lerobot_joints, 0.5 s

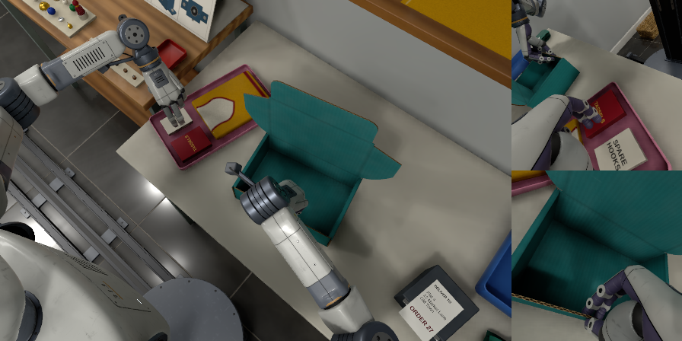R joints 47 38 -60 122 39 -102 76, 453 -127 870, -25 5 -97, 95 -17 -26, 0, tips 15 37 124, 25 47 124, 6 52 124, -10 43 56, -22 42 51. L joints 59 48 -59 76 106 -91 -89, 529 270 874, 0 0 -100, 38 92 0, 68, tips 15 -5 124, 24 -88 126, 6 -88 125, -10 -40 66, -21 -39 59. Torso joints 687. Base. Camera 224 -277 1760, 29 26 -92, 56 -83 -6
{"right_j1.pos": 47.2, "right_j2.pos": 38.0, "right_j3.pos": -60.4, "right_j4.pos": 121.7, "right_j5.pos": 39.3, "right_j6.pos": -101.5, "right_j7.pos": 75.7, "right_grip.pos": 0, "right_thumb_x.pos": 14.9, "right_thumb_y.pos": 36.7, "right_thumb_z.pos": 123.6, "right_index_x.pos": 25.4, "right_index_y.pos": 46.5, "right_index_z.pos": 123.7, "right_middle_x.pos": 6.3, "right_middle_y.pos": 52.2, "right_middle_z.pos": 124.1, "right_ring_x.pos": -9.9, "right_ring_y.pos": 43.1, "right_ring_z.pos": 55.8, "right_little_x.pos": -21.9, "right_little_y.pos": 41.9, "right_little_z.pos": 50.6, "left_j1.pos": 58.5, "left_j2.pos": 48.1, "left_j3.pos": -59.1, "left_j4.pos": 76.5, "left_j5.pos": 105.7, "left_j6.pos": -90.7, "left_j7.pos": -89.5, "left_grip.pos": 71, "left_thumb_x.pos": 15.1, "left_thumb_y.pos": -5.3, "left_thumb_z.pos": 124.5, "left_index_x.pos": 23.9, "left_index_y.pos": -88.4, "left_index_z.pos": 125.7, "left_middle_x.pos": 6.2, "left_middle_y.pos": -88.5, "left_middle_z.pos": 125.3, "left_ring_x.pos": -9.6, "left_ring_y.pos": -40.1, "left_ring_z.pos": 65.8, "left_little_x.pos": -21.3, "left_little_y.pos": -39.0, "left_little_z.pos": 59.2, "t1.pos": 686.6, "forward.pos": 0.0, "left.pos": 0.0, "turn_left.pos": 0.0}

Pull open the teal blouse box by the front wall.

{"right_j1.pos": 47.1, "right_j2.pos": 36.3, "right_j3.pos": -60.2, "right_j4.pos": 120.8, "right_j5.pos": 38.3, "right_j6.pos": -104.5, "right_j7.pos": 80.0, "right_grip.pos": 0, "right_thumb_x.pos": 24.5, "right_thumb_y.pos": 68.8, "right_thumb_z.pos": 107.5, "right_index_x.pos": 19.0, "right_index_y.pos": 35.3, "right_index_z.pos": 118.0, "right_middle_x.pos": 5.1, "right_middle_y.pos": 36.6, "right_middle_z.pos": 115.5, "right_ring_x.pos": -10.0, "right_ring_y.pos": 43.3, "right_ring_z.pos": 55.6, "right_little_x.pos": -21.6, "right_little_y.pos": 41.9, "right_little_z.pos": 50.5, "left_j1.pos": 58.5, "left_j2.pos": 48.1, "left_j3.pos": -59.1, "left_j4.pos": 76.4, "left_j5.pos": 105.7, "left_j6.pos": -90.7, "left_j7.pos": -89.5, "left_grip.pos": 71, "left_thumb_x.pos": 15.3, "left_thumb_y.pos": -5.4, "left_thumb_z.pos": 124.4, "left_index_x.pos": 23.9, "left_index_y.pos": -88.6, "left_index_z.pos": 125.7, "left_middle_x.pos": 6.1, "left_middle_y.pos": -88.1, "left_middle_z.pos": 125.3, "left_ring_x.pos": -9.7, "left_ring_y.pos": -40.2, "left_ring_z.pos": 65.7, "left_little_x.pos": -20.4, "left_little_y.pos": -39.1, "left_little_z.pos": 59.4, "t1.pos": 686.6, "forward.pos": 0.0, "left.pos": 0.0, "turn_left.pos": 0.0}
